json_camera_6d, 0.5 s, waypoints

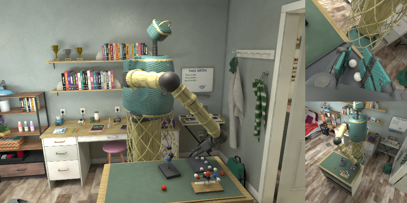R 306 350 1453, -50 57 66, 70 -18 69, 29. Camera 769, -1 -97 -25
{"arm": {"position": [0.306, 0.350, 1.453], "rotation": [-0.510, -0.801, 0.313, 0.703, -0.179, 0.688], "gripper": 0.029}}

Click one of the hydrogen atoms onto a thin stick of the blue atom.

{"arm": {"position": [0.306, 0.373, 1.458], "rotation": [-0.510, -0.801, 0.313, 0.704, -0.179, 0.687], "gripper": 0.029}}
